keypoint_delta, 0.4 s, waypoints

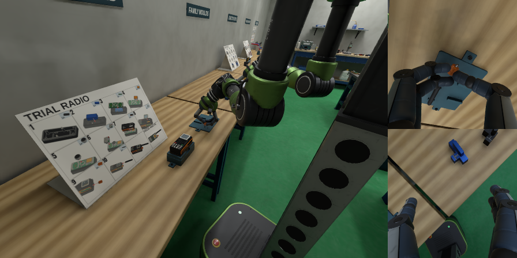R 324 325 1083, -19 88 43, 91 0 40, 126, tips 0 -75 146, 12 74 147, -12 74 147. L 85 444 779, -5 100 5, -100 -5 8, 0, tips 0 9 128, 12 -11 132, -12 -4 128. Base. Camera 478, 3 52 85, 100 -6 0

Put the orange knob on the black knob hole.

R500499499500501500500501500i500500500m500500500 L490487405457481550457488555t500496499i500509494m500500500 B500500500
